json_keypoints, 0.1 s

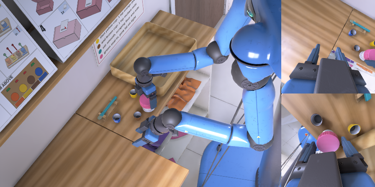R 485 -18 63, -1 0 -100, 71 -70 -1, 86. L 470 215 118, 65 0 -76, 0 -100 0, 54. Base. Camera 139 1037 1554, 20 -57 -79, -97 -21 -10
{"right": {"points": [485.6, -18.5, 182.6, 447.0, 18.9, 63.0, 522.8, -55.2, 62.3]}, "left": {"points": [392.4, 215.1, 209.6, 469.9, 178.0, 118.1, 470.0, 251.8, 118.0]}, "base": [0.0, 0.0, 0.000]}

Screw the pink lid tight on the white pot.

{"right": {"points": [485.0, -18.7, 182.5, 434.4, -0.6, 62.8, 534.0, -36.7, 62.2]}, "left": {"points": [392.3, 215.3, 209.7, 469.8, 178.1, 118.3, 469.9, 251.9, 118.2]}, "base": [0.2, 0.2, 0.000]}
